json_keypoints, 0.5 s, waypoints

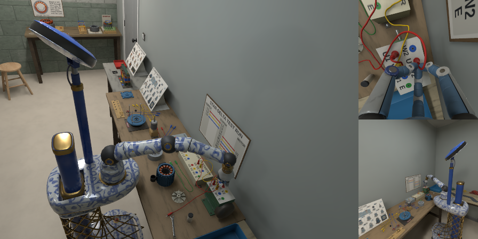R 673 -279 198, 22 12 -97, 71 -70 7, 0, tips 0 -8 145, 6 6 146, -3 2 142. Base. Camera -45 -969 1302, 37 72 -59, 92 -38 11
{"arm": {"points": [646.5, -293.6, 313.8, 665.8, -272.4, 196.9, 679.9, -286.5, 198.4], "thumb": [0.0, -8.4, 145.0], "index": [6.5, 6.1, 145.6], "middle": [-2.8, 1.6, 142.4]}, "base": [0.0, 0.0, 0.000]}

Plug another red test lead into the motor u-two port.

{"arm": {"points": [646.7, -291.9, 293.5, 665.6, -270.6, 176.5, 679.8, -284.6, 177.9], "thumb": [0.0, 3.4, 138.4], "index": [-9.4, -5.1, 134.1], "middle": [7.5, -4.3, 135.4]}, "base": [-0.1, -0.1, -0.001]}
